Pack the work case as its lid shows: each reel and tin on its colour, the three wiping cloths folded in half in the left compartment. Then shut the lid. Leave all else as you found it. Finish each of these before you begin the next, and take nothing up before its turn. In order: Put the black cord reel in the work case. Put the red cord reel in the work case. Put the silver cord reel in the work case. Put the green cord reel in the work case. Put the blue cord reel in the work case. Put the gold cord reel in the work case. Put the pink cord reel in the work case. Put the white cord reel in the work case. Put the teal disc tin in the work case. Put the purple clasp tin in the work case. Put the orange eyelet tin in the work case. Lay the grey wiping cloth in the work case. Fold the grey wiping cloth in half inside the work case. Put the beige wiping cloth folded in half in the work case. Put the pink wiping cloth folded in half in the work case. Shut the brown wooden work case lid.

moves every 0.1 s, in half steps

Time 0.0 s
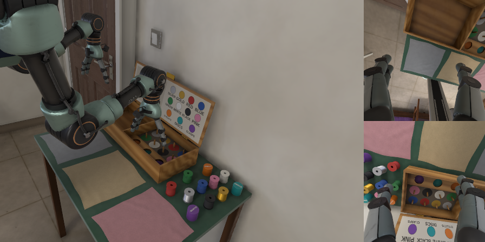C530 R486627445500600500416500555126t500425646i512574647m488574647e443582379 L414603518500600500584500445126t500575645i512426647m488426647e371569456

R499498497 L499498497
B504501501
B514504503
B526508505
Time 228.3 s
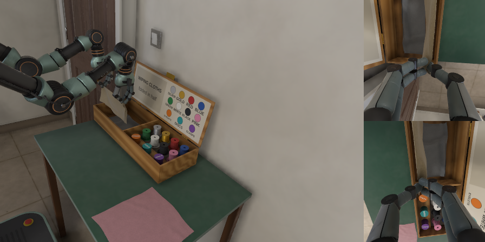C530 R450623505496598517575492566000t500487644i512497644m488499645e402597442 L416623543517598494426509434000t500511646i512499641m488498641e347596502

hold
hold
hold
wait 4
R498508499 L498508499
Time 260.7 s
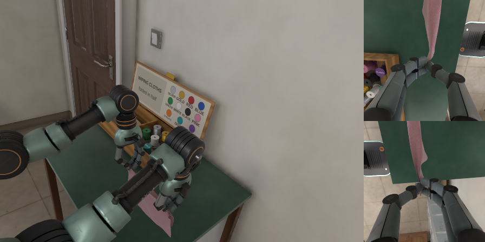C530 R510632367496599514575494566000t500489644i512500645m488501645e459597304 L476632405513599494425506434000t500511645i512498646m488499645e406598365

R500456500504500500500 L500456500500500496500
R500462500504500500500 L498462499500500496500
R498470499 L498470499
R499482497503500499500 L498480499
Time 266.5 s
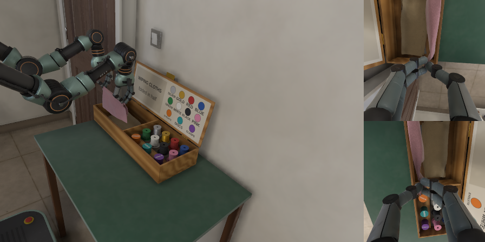C530 R450623505496598518575491566000t500489644i512500645m488501645e400596443 L416623543517598494425509434000t500511645i512498646m488499645e347597504

hold
hold
hold
hold
hold
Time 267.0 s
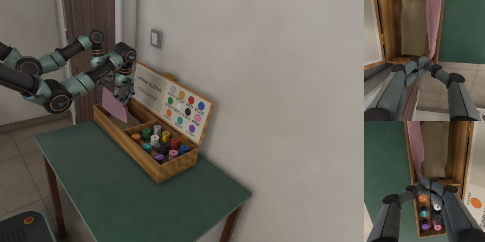C530 R450623505496598518575491566000t500489644i512500645m488501645e400596443 L416623543517598494425509434000t500511645i512498646m488499645e347597504

hold
hold
R498508499 L498508499
R498520499497500501500 L498520499501500503500
R500532500496500500500 L500532500500500506500
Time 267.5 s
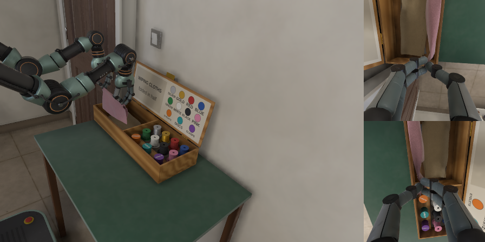C530 R450625505496599517575492566000t500489644i512500645m488501645e400596442 L416625543516599494425508434000t500511645i512498646m488499645e346597504

R502540501494500500500 L501540498500500506500
R500546500493500502500 L501546498500500506500
R500548500493500502500 L501550498500500506500
R503550499494500500500 L500550500499500508500
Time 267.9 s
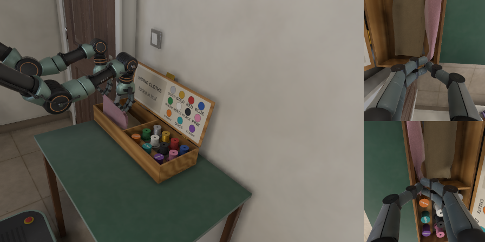C530 R450635505495599512575496566000t500489644i512500645m488501645e400596442 L416635543511599494425504434000t500511645i512498646m488499645e346597504

R502550501494500500500 L502548501502500507500
R505544504494500498500 L507544505
R510536508 L510536508504498501500
R515524512502500494500 L514526514505498498500
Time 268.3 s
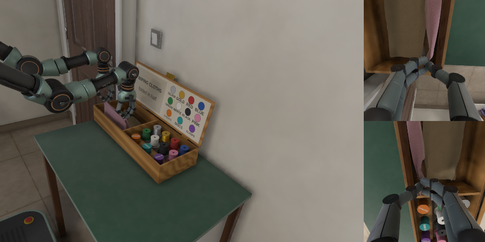C530 R452645506495600508575498566000t500489644i512500645m488501645e401595443 L418645545507600495425502433000t500511645i512498646m488499645e347596505

R518516515505500491500 L516518515507500494500
R518512515505500491500 L516512515509500493500
R516512515505500491500 L518512515509500493500
R517512513505500491500 L518512515507500494500
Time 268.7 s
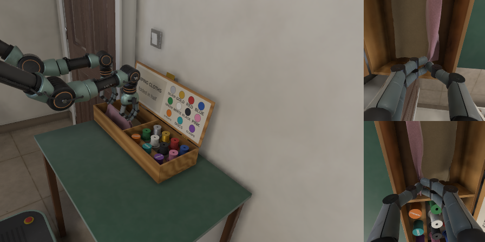C530 R456649510501599511575492566000t500489644i512500645m488501645e403593444 L422649548511599500426509434000t500511645i512498646m488499645e348595506

R517514513505500491500 L516512515507500494500
R517514513505500491500 L514512514507500492500
R515512512507500492500 L513512511509500493500
R515510512508500490500 L513514511509500493500
